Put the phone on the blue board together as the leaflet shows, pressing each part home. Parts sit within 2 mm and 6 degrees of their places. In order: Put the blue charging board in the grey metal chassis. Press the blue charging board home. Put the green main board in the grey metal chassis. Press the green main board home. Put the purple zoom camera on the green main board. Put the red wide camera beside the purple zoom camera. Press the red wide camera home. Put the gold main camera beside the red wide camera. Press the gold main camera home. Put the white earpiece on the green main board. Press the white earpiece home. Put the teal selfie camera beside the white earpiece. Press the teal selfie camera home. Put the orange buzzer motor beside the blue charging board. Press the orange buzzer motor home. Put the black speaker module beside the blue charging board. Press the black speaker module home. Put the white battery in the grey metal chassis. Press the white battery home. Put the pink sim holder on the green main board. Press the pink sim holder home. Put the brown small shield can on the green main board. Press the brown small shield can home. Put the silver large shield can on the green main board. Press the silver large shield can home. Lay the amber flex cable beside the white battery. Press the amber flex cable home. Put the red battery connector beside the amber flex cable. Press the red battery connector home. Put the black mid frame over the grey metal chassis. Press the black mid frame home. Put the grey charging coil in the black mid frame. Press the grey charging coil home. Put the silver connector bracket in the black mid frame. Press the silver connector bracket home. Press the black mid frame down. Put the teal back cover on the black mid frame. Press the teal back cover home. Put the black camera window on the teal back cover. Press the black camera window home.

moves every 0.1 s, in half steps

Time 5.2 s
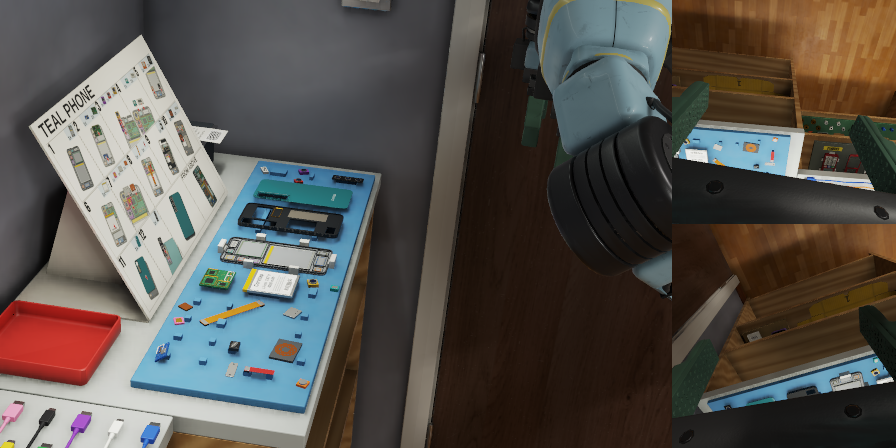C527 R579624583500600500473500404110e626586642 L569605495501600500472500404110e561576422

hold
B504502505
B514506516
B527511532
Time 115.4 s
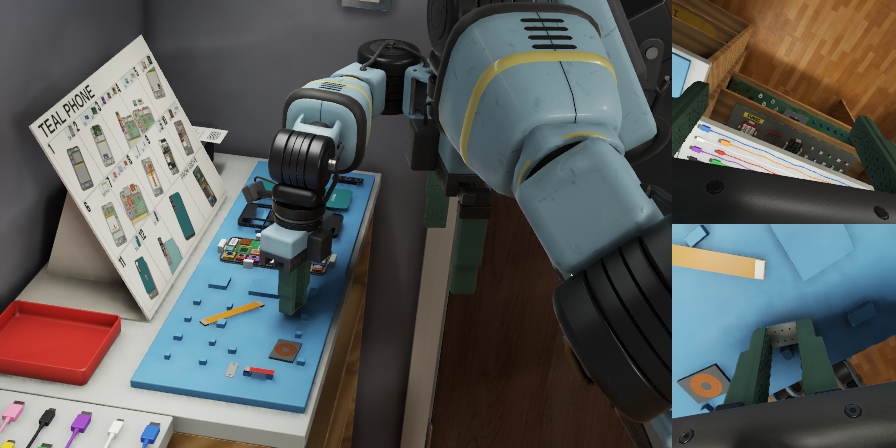C527 R498679546500600500548500588021e530619616 L533605448501600500509500400110e554575378

R475482555500486500500e531488529
R465488577500480500500e538494532
R453490593500478500500e545498537
R451496604500476500500e542504531
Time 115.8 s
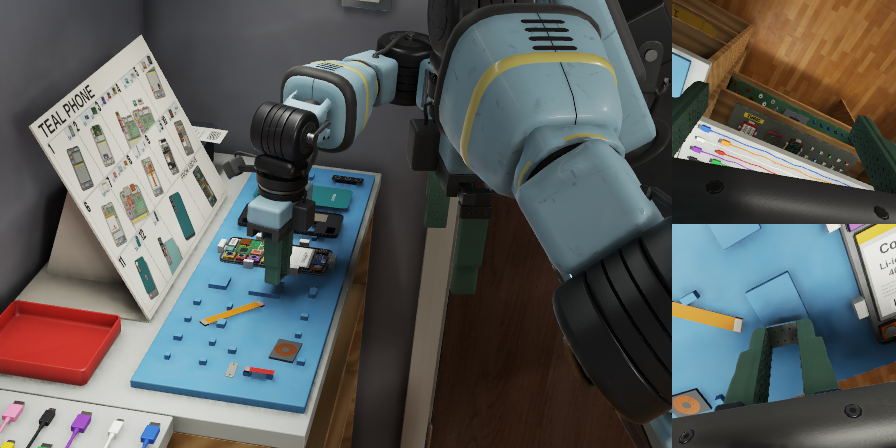C527 R491676561500600499537501593021e538617623 L533605449501600500509500400110e554576378

R451496602500476500500e537502526
R454502595502476500500
R461506580502480502500
R472512560502484502500
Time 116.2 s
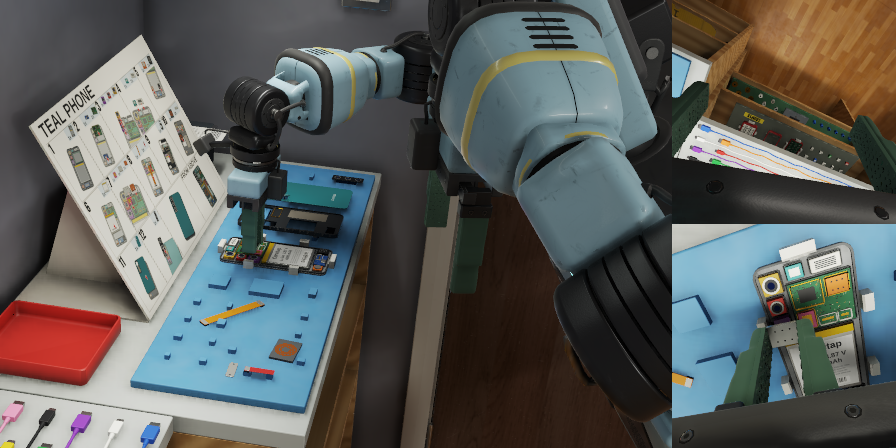C527 R481676582501600499521501598021e544618627 L533605449501600500509500400110e554575378

R482512536500490500500
R493510515500496500500
R498508502
R500506500
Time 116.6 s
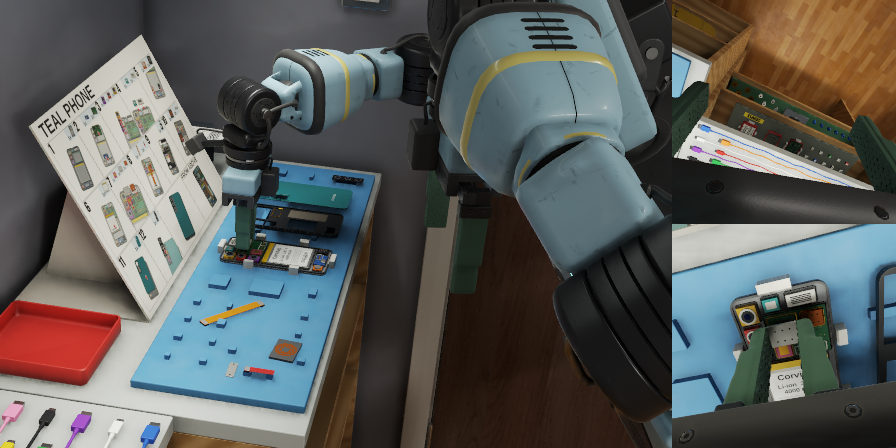C527 R479678587500600500516500599021e544619628 L533605449501600500509500400110e554575378

R500504500
hold
hold
hold
R500504500
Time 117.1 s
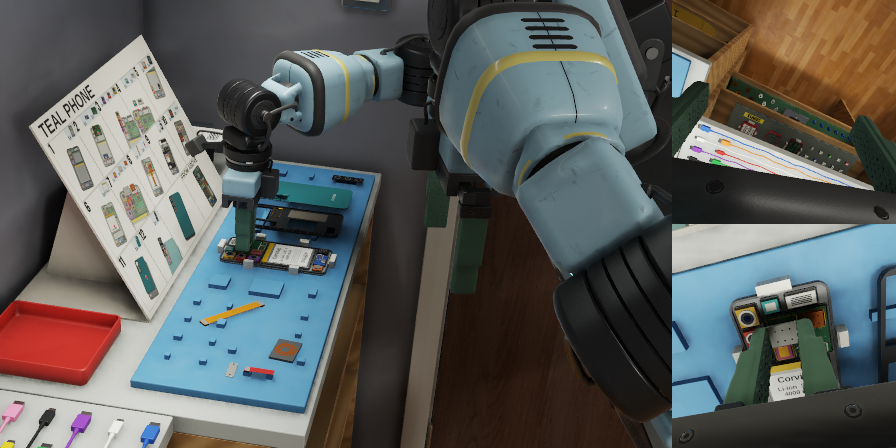C527 R479679587500600500516500599021e544619627 L533605449501600500509500400110e554575378

R500506500
R500506500
hold
hold
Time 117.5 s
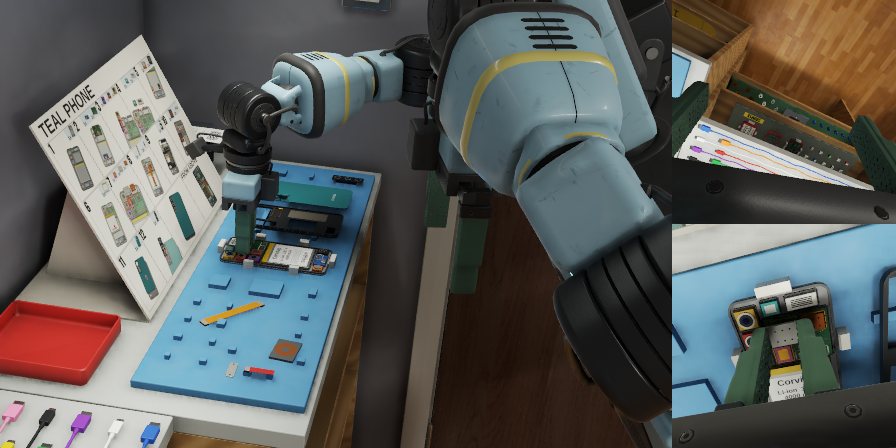C527 R479680587500600500516500599021e544620627 L533605449501600500509500400110e554575378

hold
R500500500500500500510
R500500500500500500504
hold
R500496500
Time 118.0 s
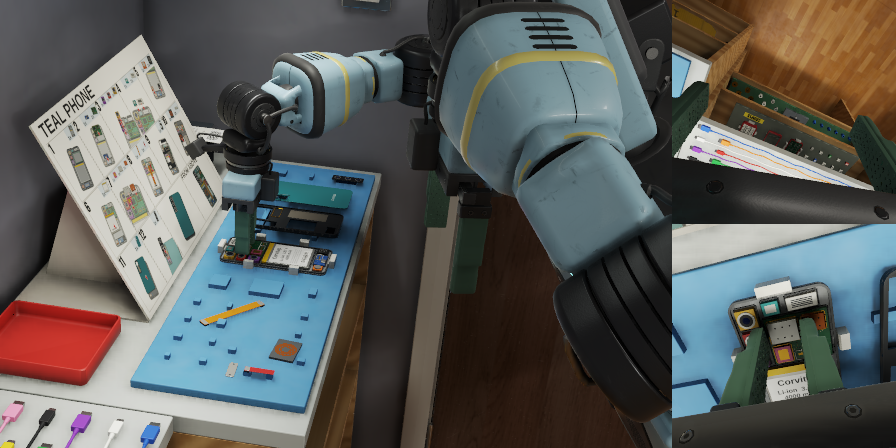C527 R479680587500600500516500599025e544620627 L533605449501600500509500400110e554575378

R500494500
R498494500
hold
hold
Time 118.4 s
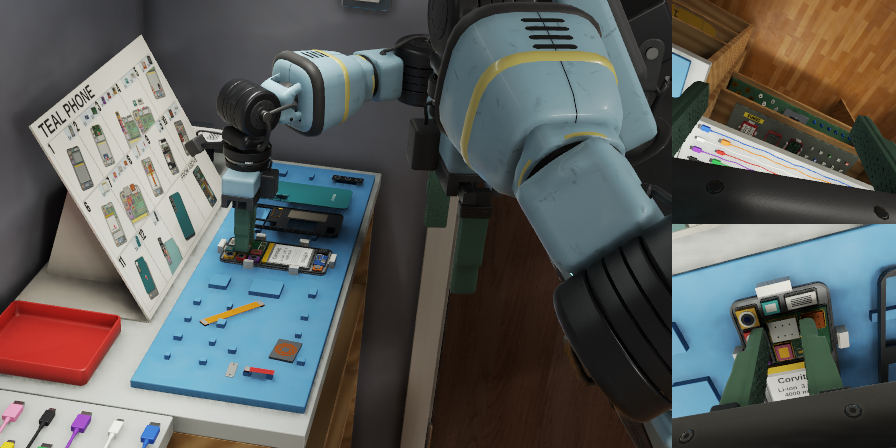C527 R479679587500600500516500599025e544619627 L533605449501600500509500400110e554575378

R500502500500500500475
hold
R500502500
hold
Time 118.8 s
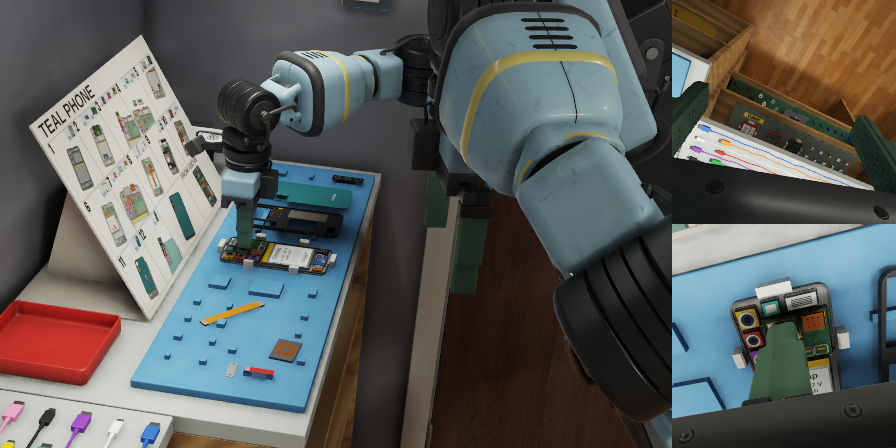C527 R479679587500600500516500599000e544619627 L533605449501600500509500400110e554575378

R500502500
R500506500
R500510500
R500516500
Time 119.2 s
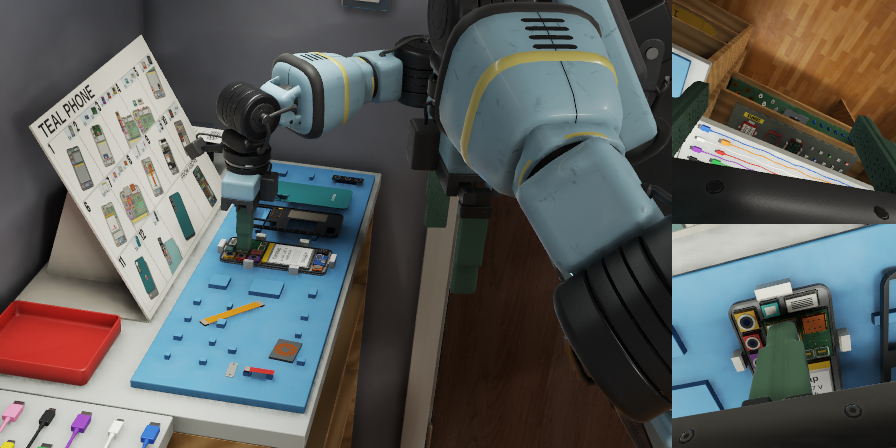C527 R479680587500600500516500599000e544620627 L533605449501600500509500400110e554575378

R500524500
R500534500
R500542500
R500544500
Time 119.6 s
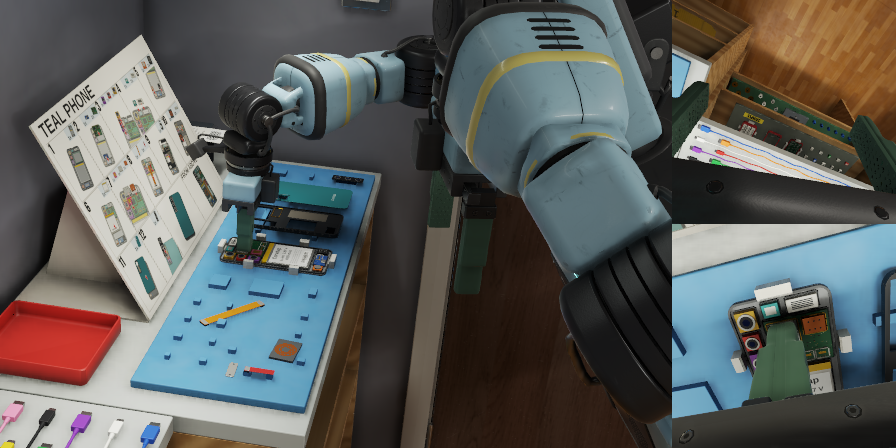C527 R479680587499600500516500599000e544620627 L534605448500600500509500400110e554575378

hold
hold
R500522500
R500504500
R500494500
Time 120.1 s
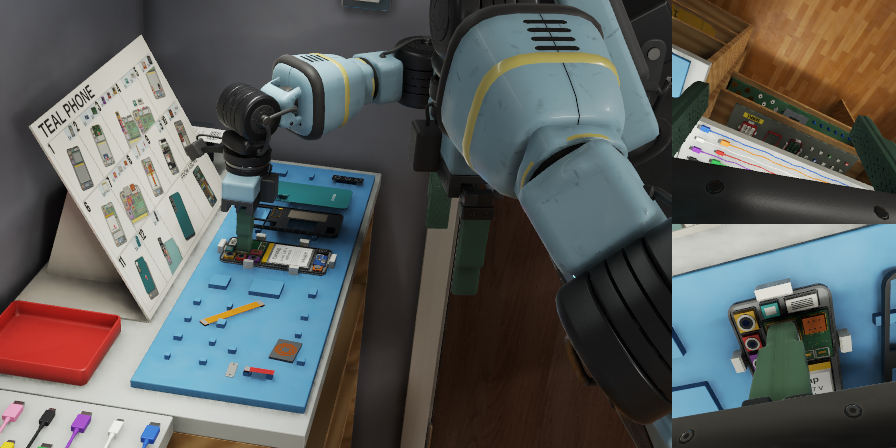C527 R479680587501600500516500599000e544620627 L534605448501600500510500400110e554575378

R499486496500498500519
R504476475500486502500e495486497
R507474448500470502500e479484485
R509480413500448500500e461488472
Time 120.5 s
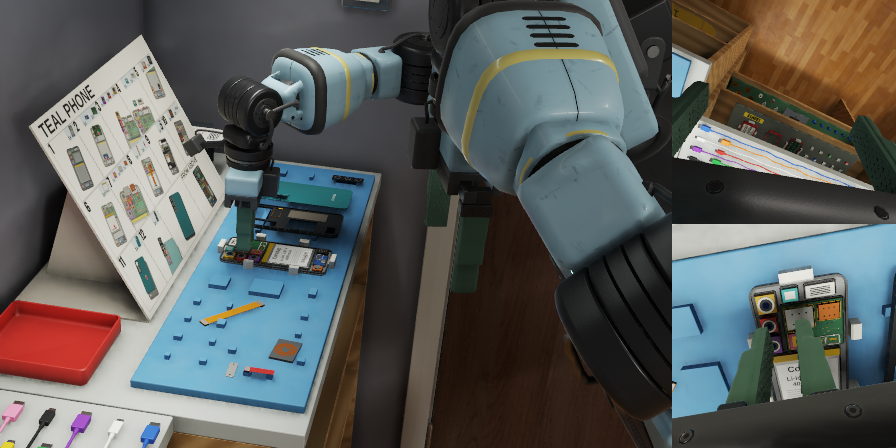C527 R479676581500600500505500600019e542618626 L534605449501600500509500400110e554575378

R513492386500430498500e444494459
R514500372500422500500e439498452
R515506376500424500500e438496444
R512516403498442500500
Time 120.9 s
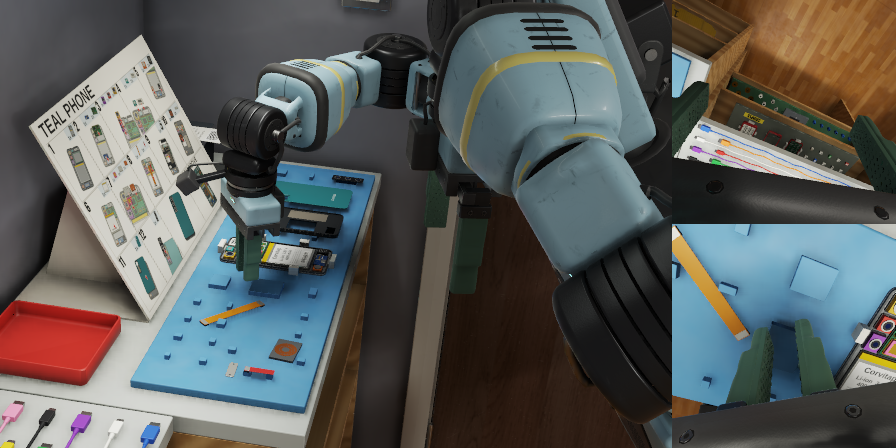C527 R482675556500600501453500588019e530617616 L533605449501600500509500400110e554575378

R507526436498462498500
R503520471500482498500
R501506492500494500500
R500500500
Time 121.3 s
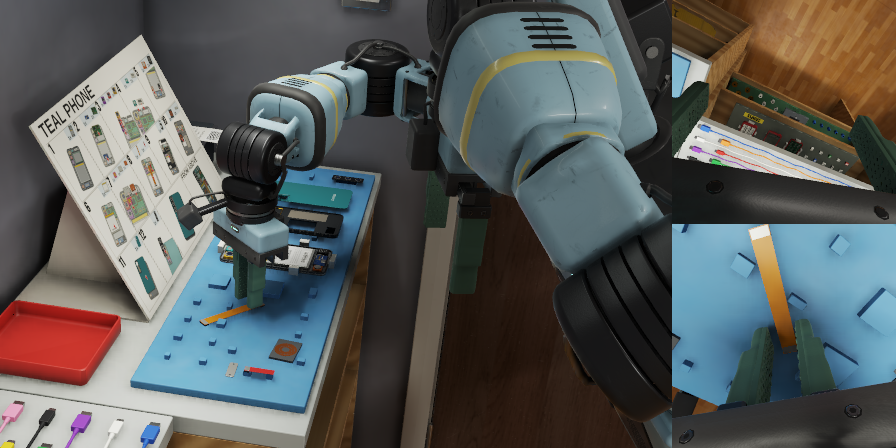C527 R483679547501600500438500578019e525618611 L533605449501600500509500400110e554575378

hold
hold
hold
R500506500
R498512500
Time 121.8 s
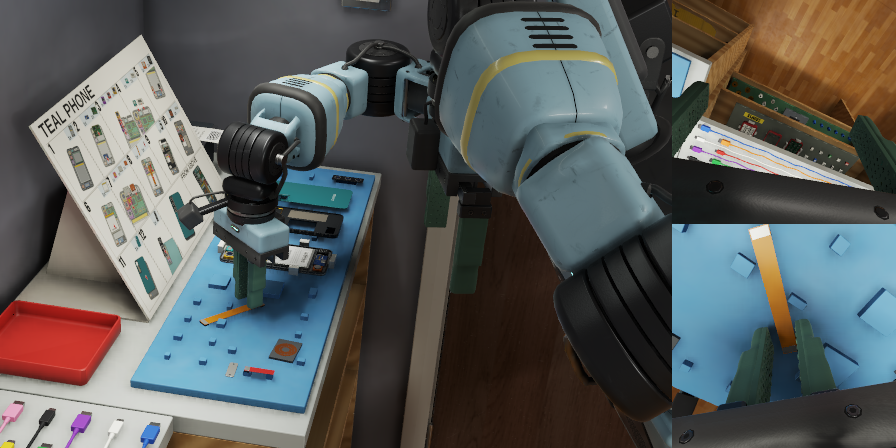C527 R483679547501600500438500578019e525618611 L533605449501600500509500400110e554575378

R498514500
R500514500
R502510500
R502506500
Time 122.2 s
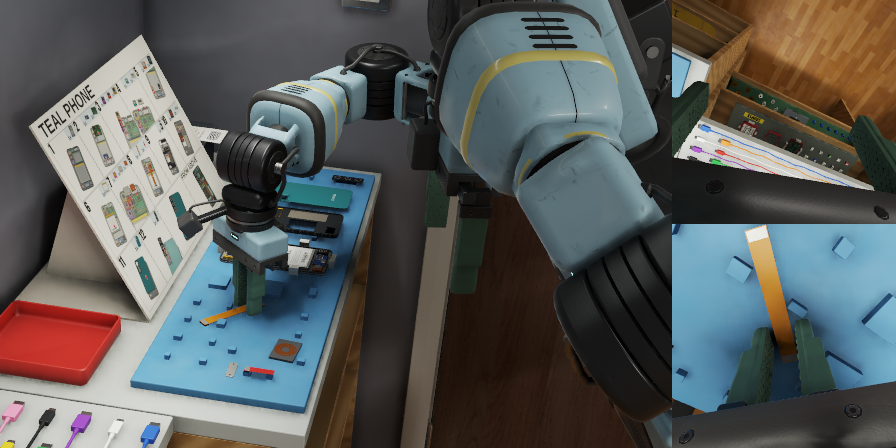C527 R483682547501600500438500578019e525620611 L533605449501600500509500400110e554575378

hold
hold
R500502500500500500491
hold
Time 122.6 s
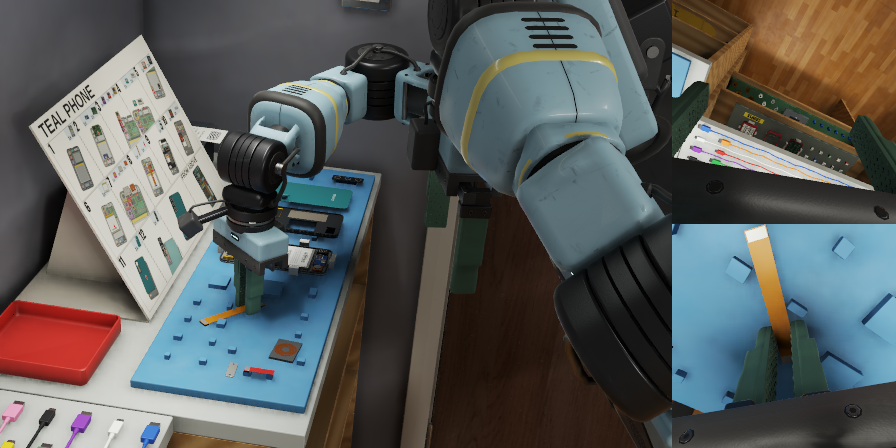C527 R483682547500600500438500578012e525620611 L533605449501600500509500400110e554575378

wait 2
R500496500500500500497
R500482500
R504472510500506500500
R515474528500518500500
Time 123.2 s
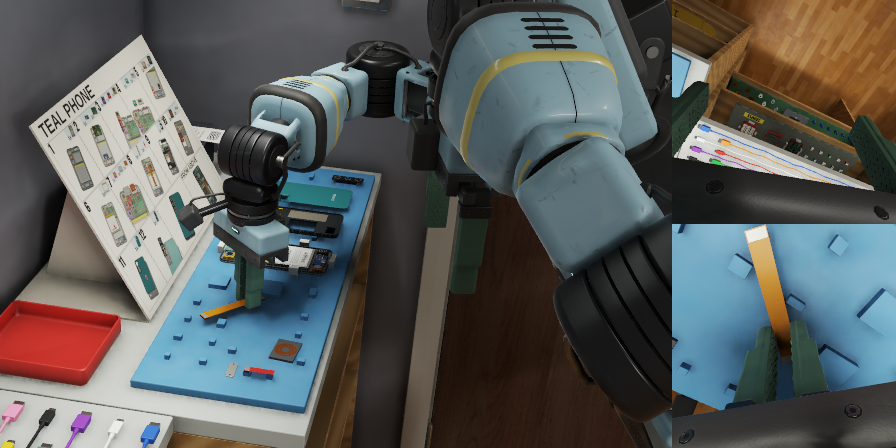C527 R483679548500600500439500579012e526618612 L533605448501600500509500400110e554575378

R527482550500534500500
R537488573500548500500
R544492588498556500500
R547494595500560500500
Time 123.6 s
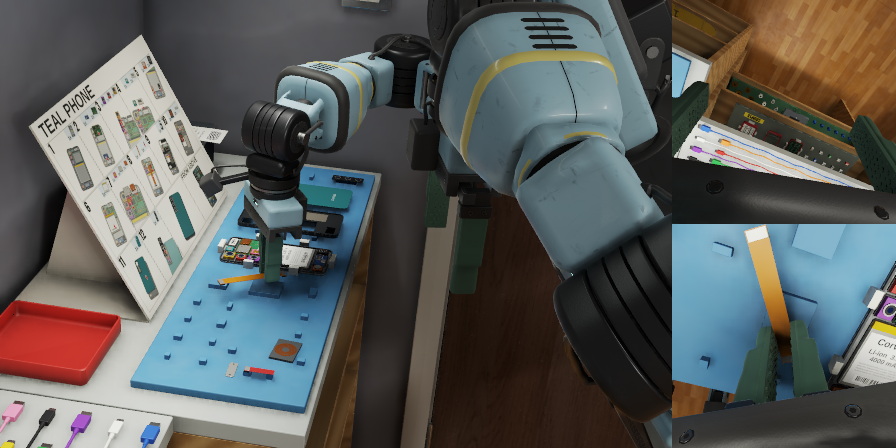C527 R490676562500600500468500595012e538618623 L533605449501600500509500400110e554575378

R547498595500562498500
R544502590500558498500
R537506575500548498500
R528510554502536500500
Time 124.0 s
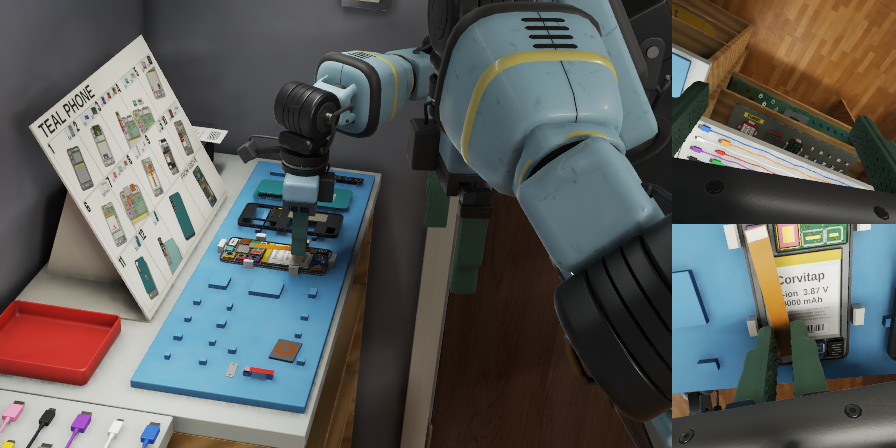C527 R500676581500600499509501600012e557620634 L534605449501600500509500400110e554575378

R516512534502522500500
R506512513
R502510502500502500500
R500506500
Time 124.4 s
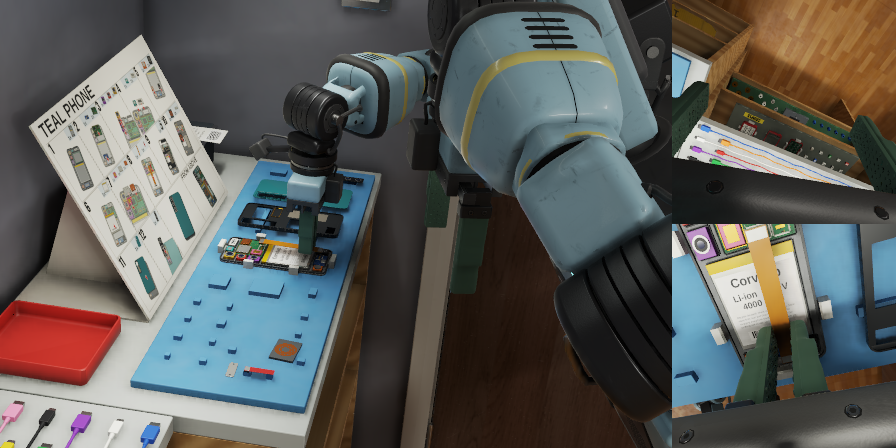C527 R502678585500600500520500598012e561620635 L533605448501600500509500400110e554575378

hold
hold
hold
R500506498
R500512498500498502500
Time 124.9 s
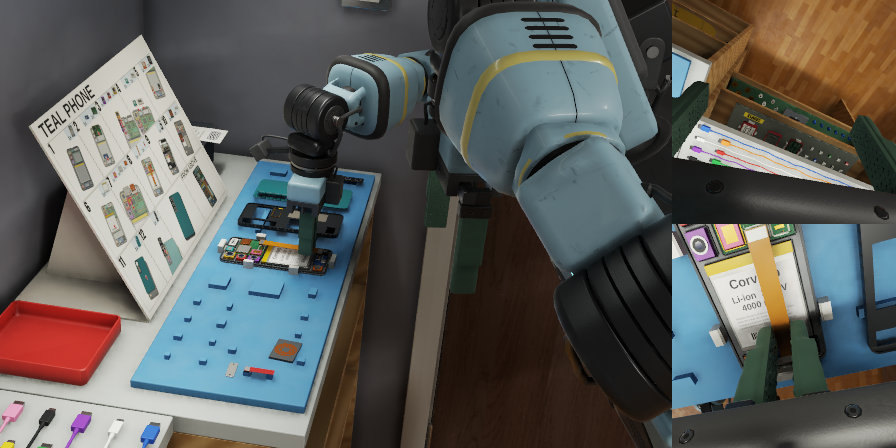C527 R502679585500600500520500598012e561620635 L533605449501600500509500400110e554575378

R500510500
R500504500
R500502500
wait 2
R500498500
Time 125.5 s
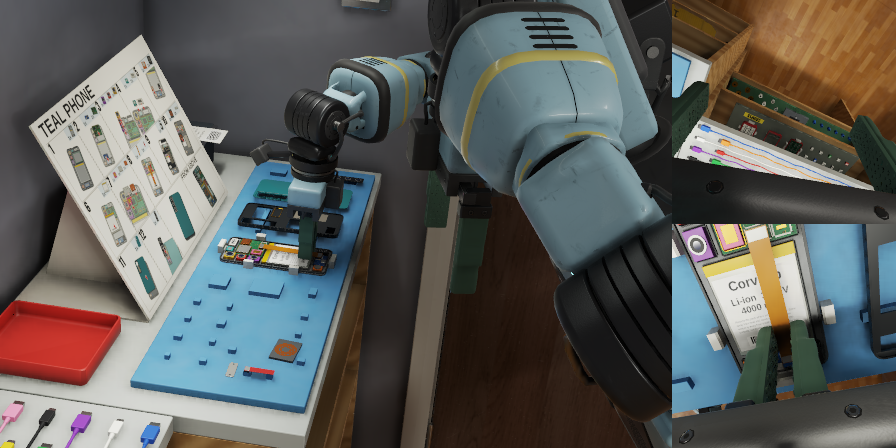C527 R502680585499600500519500598012e561621635 L533605449501600500509500400110e554575378

R500496500
hold
R500498502498502502500
R500500502
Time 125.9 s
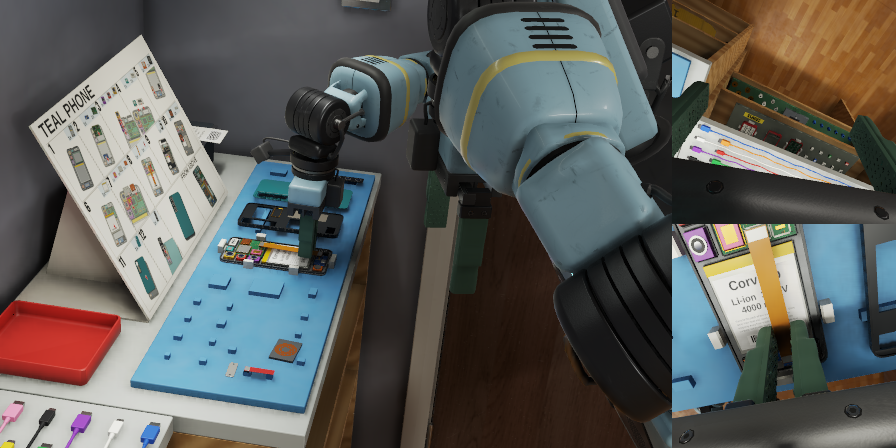C527 R502680586498600500520501598012e562621636 L533605449501600500509500400110e554575378

R500504500
hold
R500504500
R500502500
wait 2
R500500500
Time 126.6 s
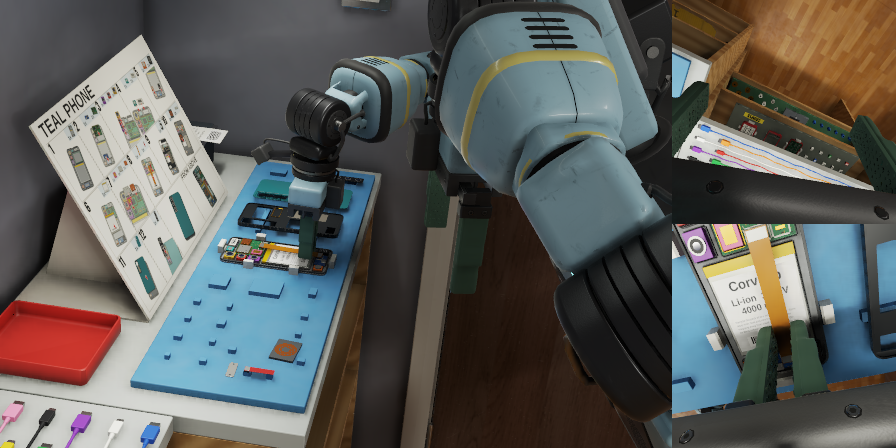C527 R502680585498600500520501598012e562621636 L533605449501600500509500400110e554575378

R500496500
R500496500500500502500
R500498500501500504500
R502502500
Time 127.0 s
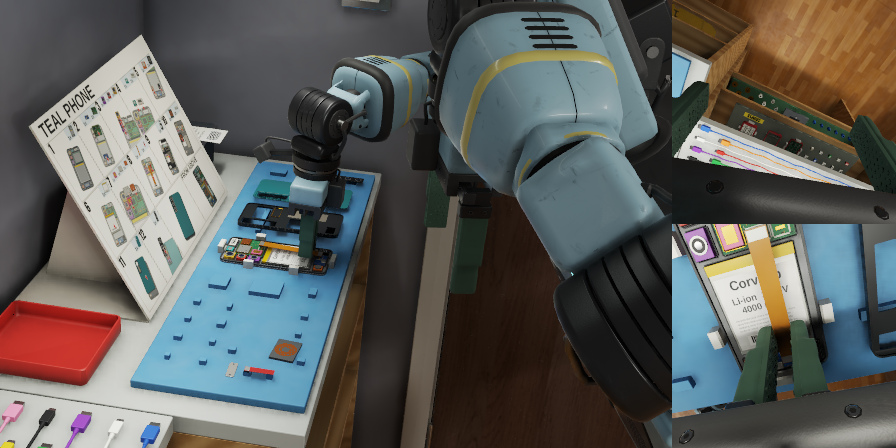C527 R502680586497600500520501598012e562621636 L533605449501600500509500400110e554575378

R502504500
R500504500
hold
R500502500
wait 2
R500502500500500500504
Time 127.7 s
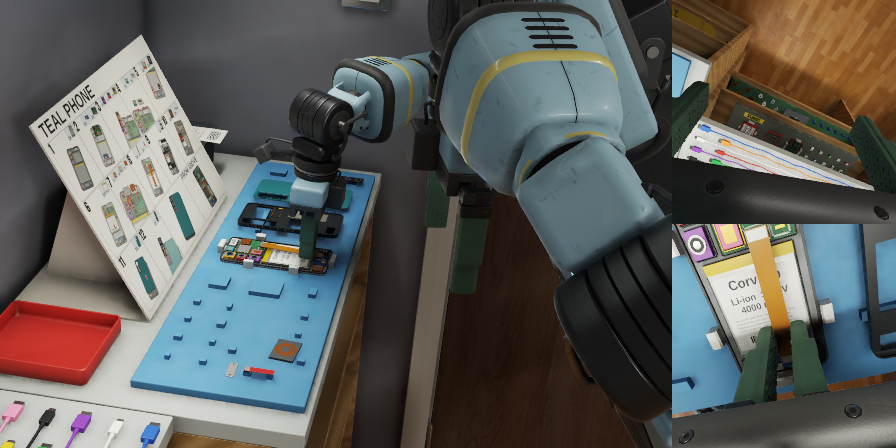C527 R502680586497600500520501598012e563621636 L533605448501600500509500400110e554575378

hold
R500500500
R500494500
R486490502500498498500
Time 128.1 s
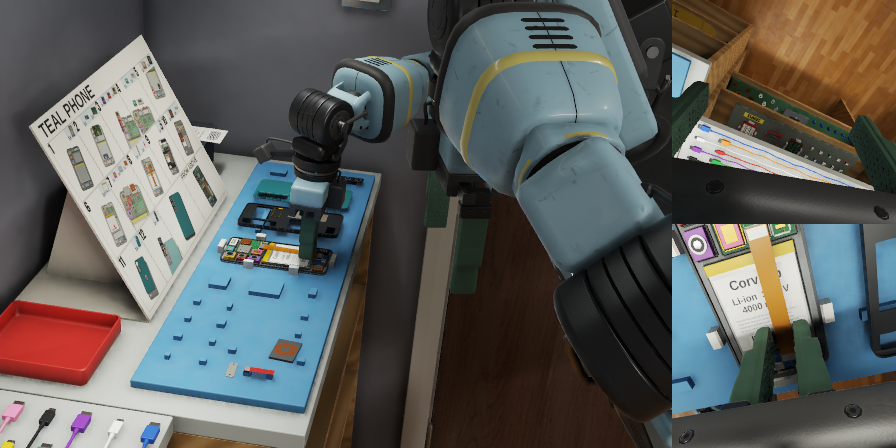C527 R502680585497600500520501598016e562621636 L533605449501600500509500400110e554575378

R463492508499494494500
R459498509499494494500
R478500504499496496500
R494500501
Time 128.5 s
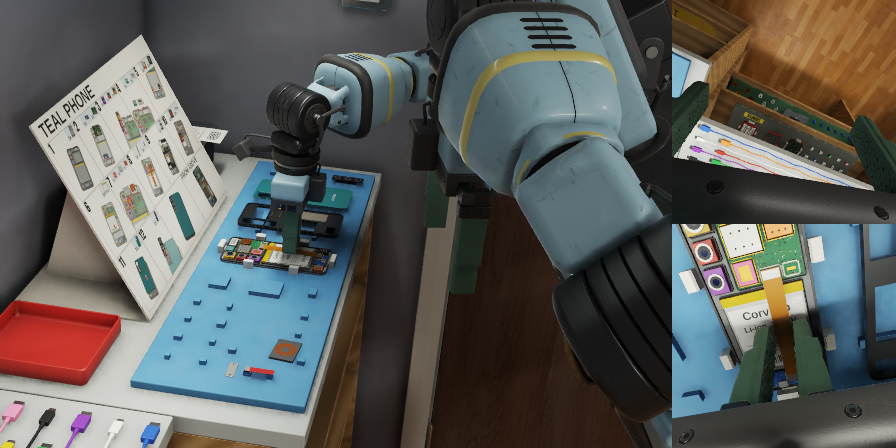C527 R496679587501600499516501599016e557621634 L533605449501600500509500400110e554575378

hold
R500500500500500502484
R500502500
hold
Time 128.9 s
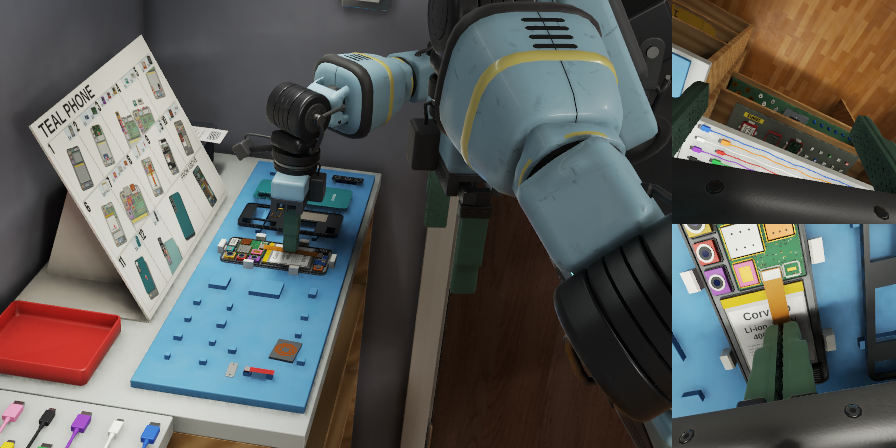C527 R496679587500600499516501599000e557621634 L533605449501600500509500400110e554575378

hold
R500502500
R500508500
R500514500e496496499
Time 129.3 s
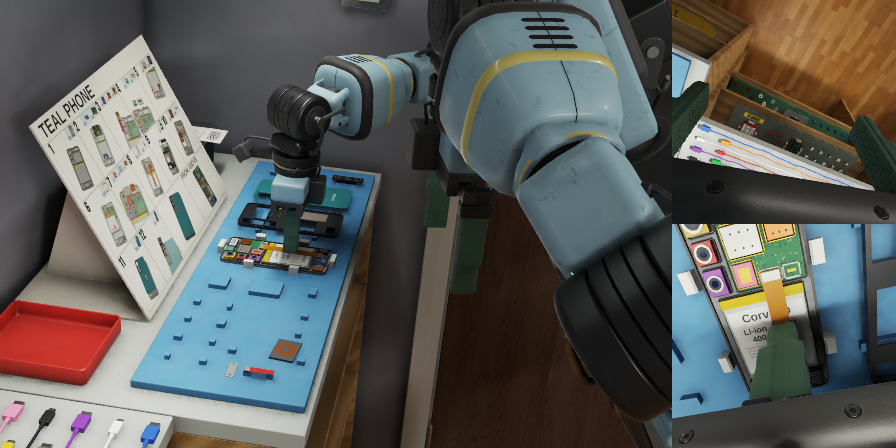C527 R496680587500600499516501599000e557621634 L533605449501600500509500400110e554575378

R500520500
R500530500
R500540500500500498500
R502546500
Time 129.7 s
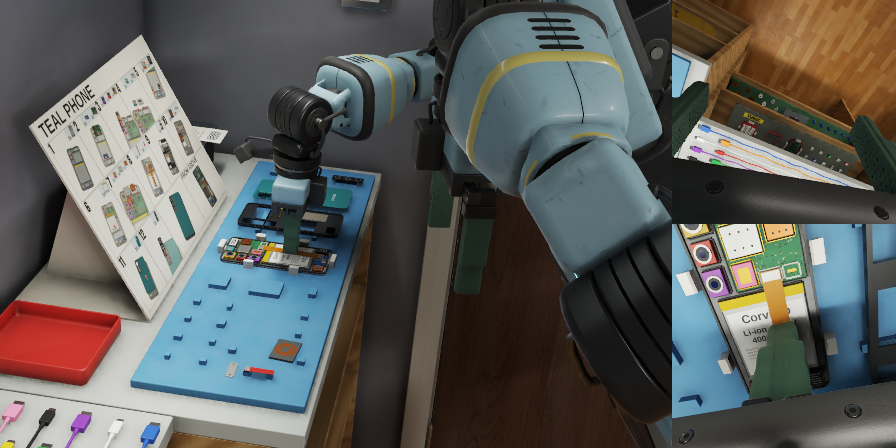C527 R496680587499600500516501599000e557620634 L534605448500600500509500400110e554575378

hold
R502546500
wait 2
R502524500
R500504500
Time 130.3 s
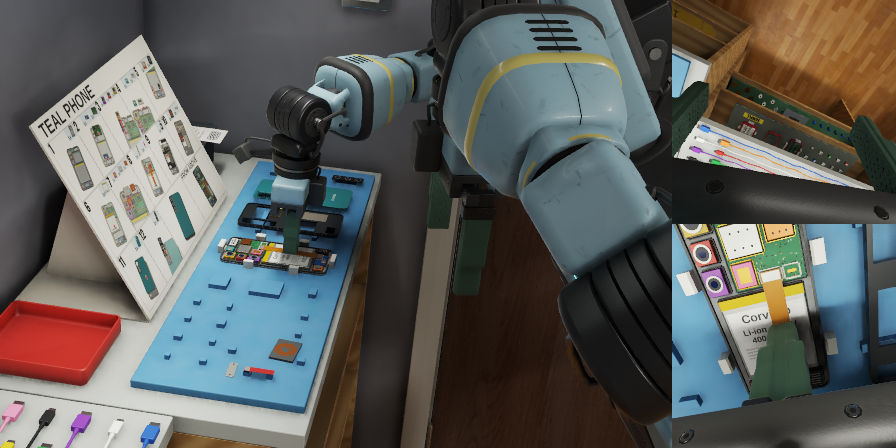C527 R496680587500600500516500599000e557620634 L534605448501600500509500400110e554575378

R500494500500500498500
R499486496500500500515
R500480474
R497478448
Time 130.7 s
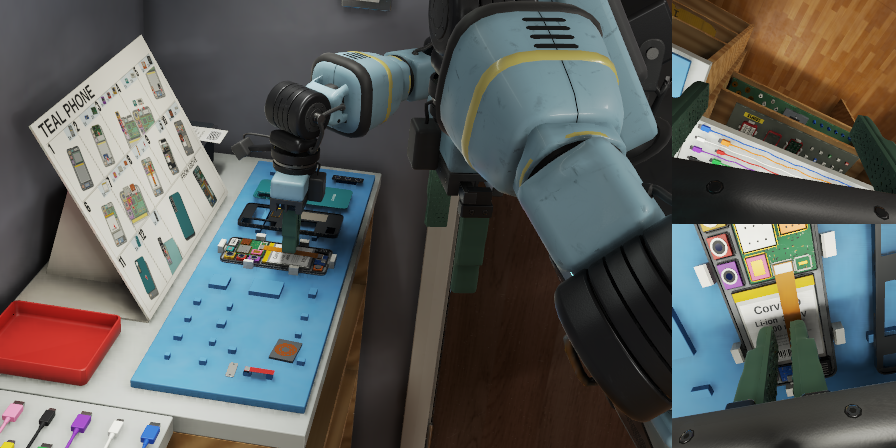C527 R496677583500600500516500599015e556620633 L534605449501600500509500400110e554575378

R494482418e445486475
R490486394
R489490380
R490492372
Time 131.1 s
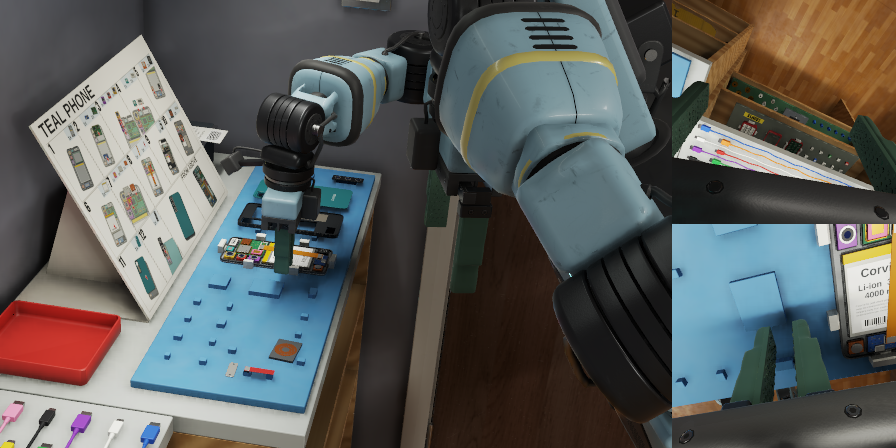C527 R494674560500600500516500599015e540617625 L533605449501600500509500400110e554575379

R490496370e407488421
R490498370500502500500e412488412
R490500370e419492404
R490502372e428494401
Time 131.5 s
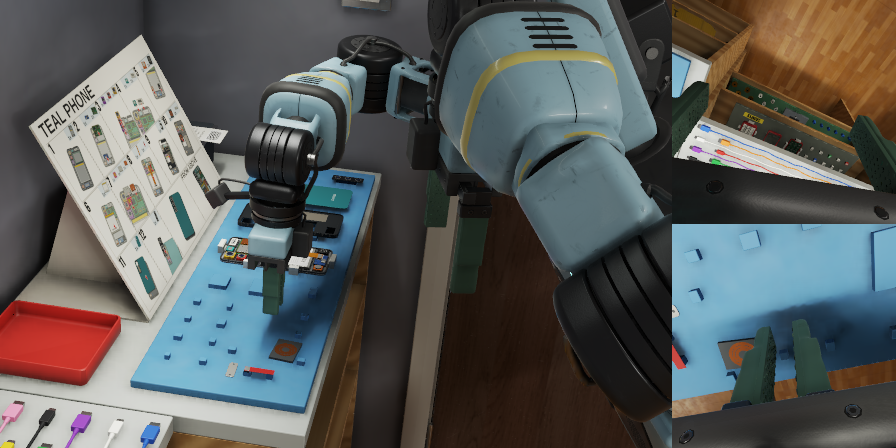C527 R491674531500600500517500599015e521615606 L533605449501600500509500400110e554575378

R489504378
R491508390
R493514414
R494516440
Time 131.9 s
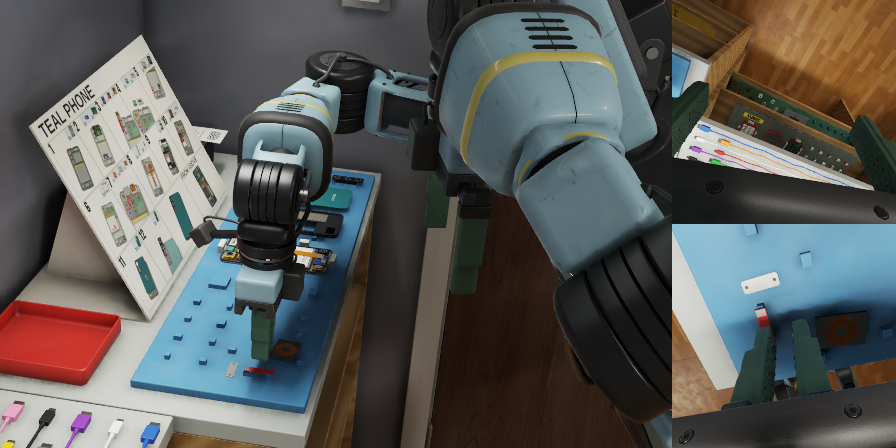C527 R489676510500600500517500599015e510616586 L533605448501600500509500400110e554575378

R497512470
hold
hold
R500500500
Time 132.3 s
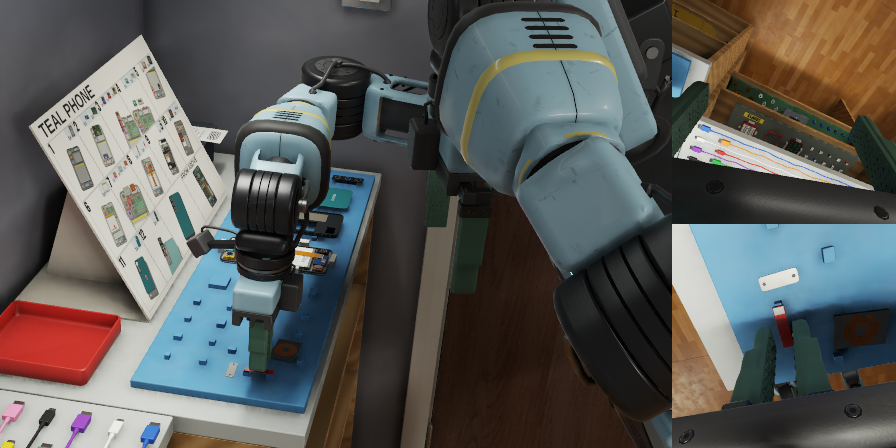C527 R489677507500600500517500599015e509617582 L533605449501600500509500400110e554575378

hold
R500506500
R500512502500498500500
R500514502
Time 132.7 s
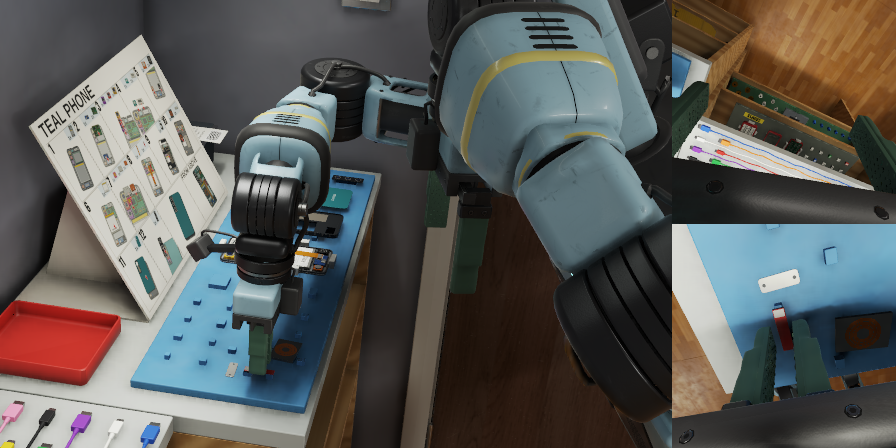C527 R489679508500600500516500599015e509618582 L533605449501600500509500400110e554575378

R500512500
R500508500
R500504500
R500502500
hold
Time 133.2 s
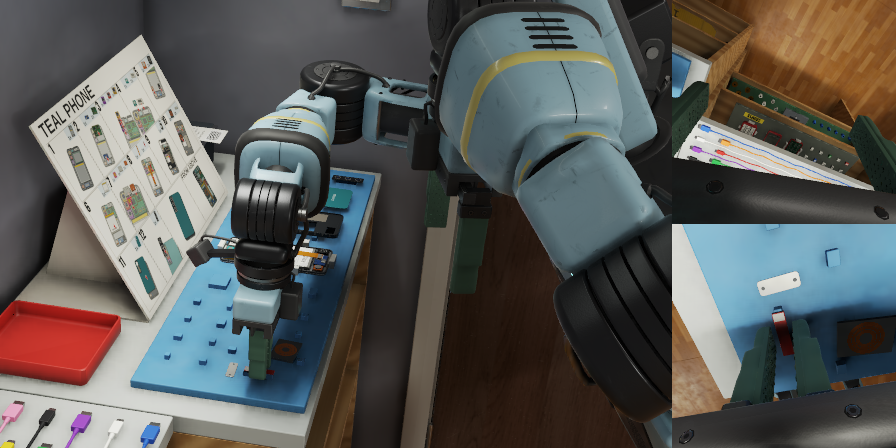C527 R489680507500600500516500599015e509618582 L533605449501600500509500400110e554575378

hold
R500500500500500500493
hold
hold
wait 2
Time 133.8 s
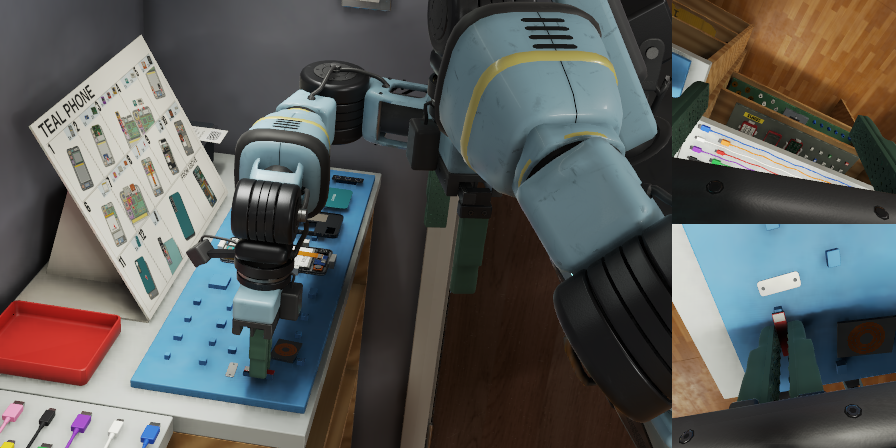C527 R489680507500600500516500599008e509618582 L533605449501600500509500400110e554575378

R500494500
R501486504
R500480522
R500482545
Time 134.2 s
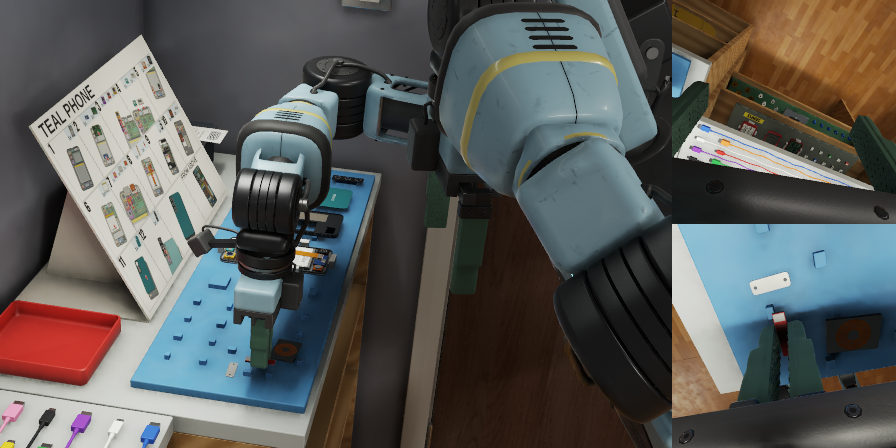C527 R489677511500600500516500599008e509617584 L533605448501600500509500400110e554575378

R499486575e528488566
R501490597e541488586
R501492609
R500494616
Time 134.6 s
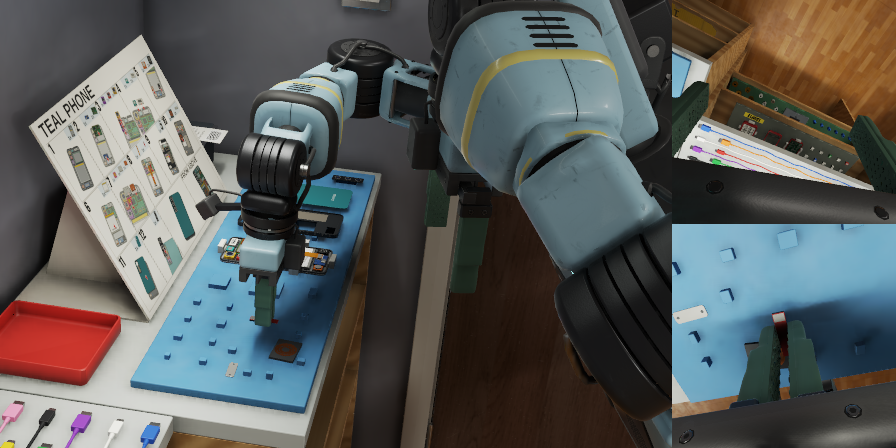C527 R489675532500600499516501599008e517615601 L533605449501600500509500400110e554575378

R500496618
R500496618
R500498616
R500500616
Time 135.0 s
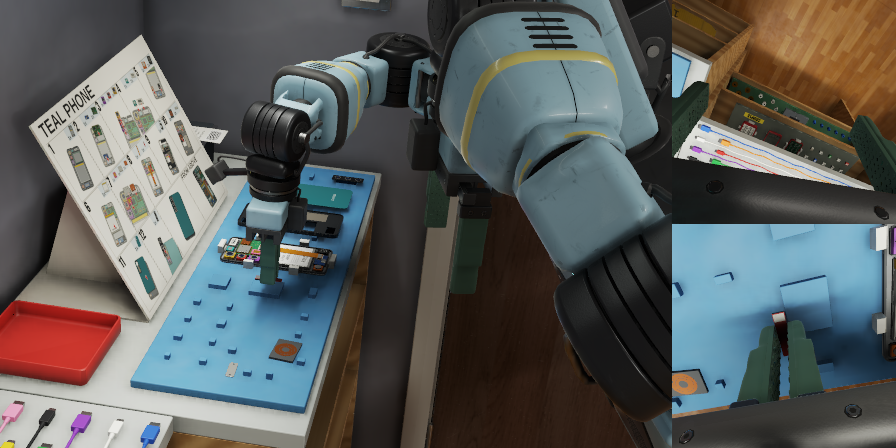C527 R489674557500600499516501599008e532617619 L533605449501600500509500400110e554575378

R500502616
R500504616
R499504610
R499506600
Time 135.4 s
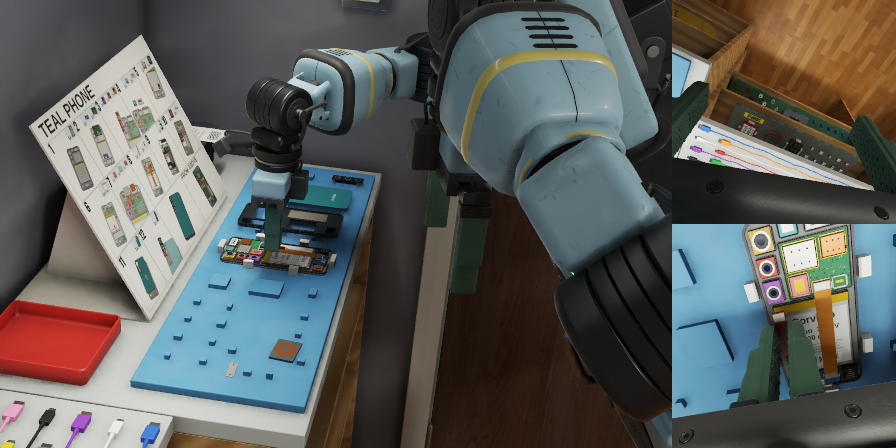C527 R490675582500600499516500599008e548619630 L533605449501600500509500400110e554575378

R499510577
R499514553
R499514527
R499510508
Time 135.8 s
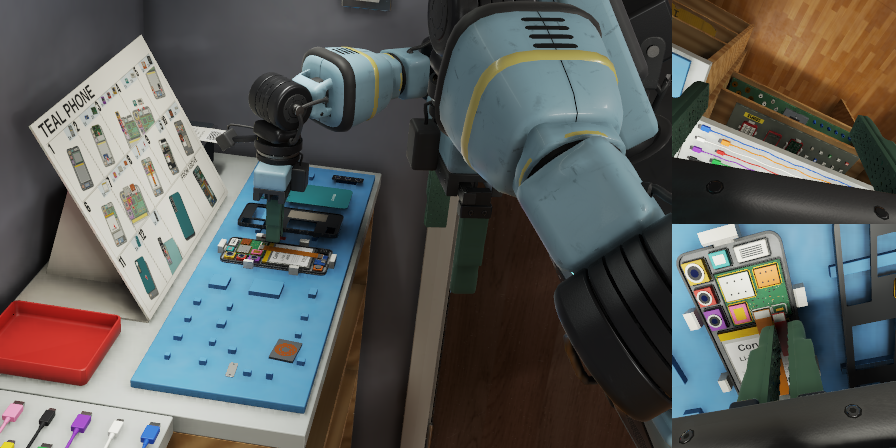C527 R490678592500600500516500599008e555620633 L533605449501600500509500400110e554575378

R500506500
R500504498
hold
R500502500
hold
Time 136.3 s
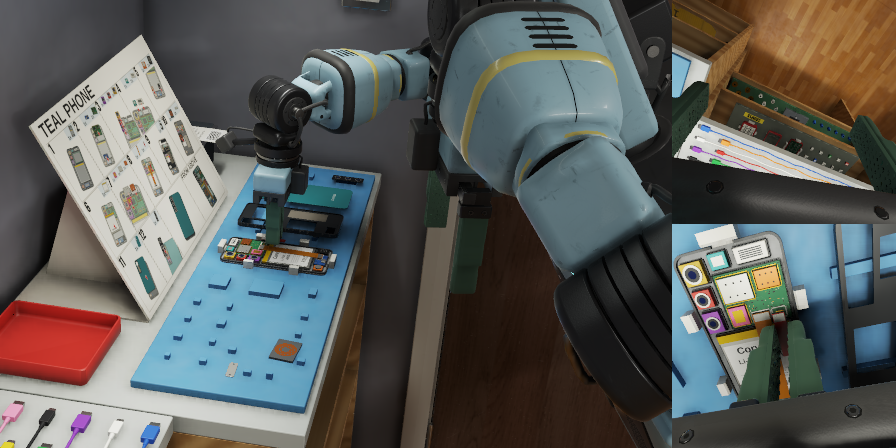C527 R490679592500600500516500599008e555620633 L533605449501600500509500400110e554575378

hold
R500504500
R500510500500500498500
R500510500
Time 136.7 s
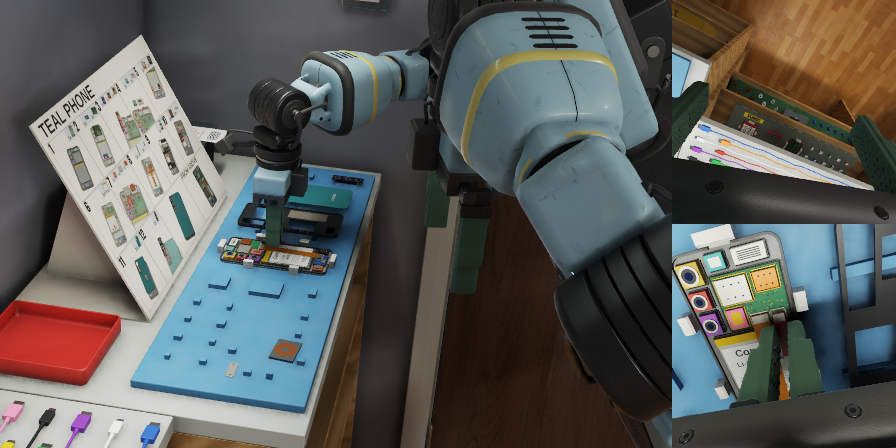C527 R490680592501600500516500599008e555620633 L533605449501600500509500400110e554575378

hold
R500502500
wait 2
R500502500500500500504
hold
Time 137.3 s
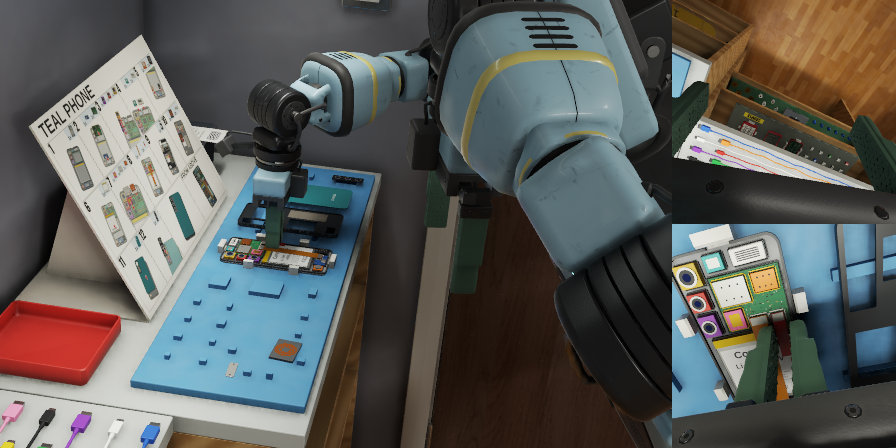C527 R490680592501600500516500599012e554621633 L533605449501600500509500400110e554575378

hold
hold
R500498500
R500492500
